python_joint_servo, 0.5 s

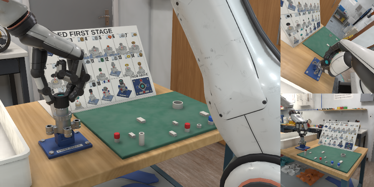R joints -19 21 86 -68 105 84, 623 52 148, 2 0 -100, -3 -100 0, 31, tips 21 40 177, 34 92 178, 9 93 178, -15 61 79, -31 59 72. Torso joints 448. Base. Camera -97 340 406, 75 -57 -32, -61 -80 0
arm.servo_j([-0.329, 0.371, 1.500, -1.183, 1.835, 1.466])
arm.gripper.move(0.031)
arm.move_thumb(0.021, 0.040, 0.177)
arm.move_index(0.034, 0.092, 0.178)
arm.move_middle(0.009, 0.093, 0.178)
arm.move_ring(-0.015, 0.061, 0.079)
arm.move_little(-0.031, 0.059, 0.072)
torso.move(0.448)
base.move(0.000, 0.000, 0.000)

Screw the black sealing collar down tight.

arm.servo_j([-0.301, 0.514, 1.294, -1.262, 2.175, 1.511])
arm.gripper.move(0.033)
arm.move_thumb(0.021, 0.039, 0.176)
arm.move_index(0.034, 0.094, 0.178)
arm.move_middle(0.009, 0.095, 0.178)
arm.move_ring(-0.015, 0.062, 0.079)
arm.move_little(-0.030, 0.059, 0.073)
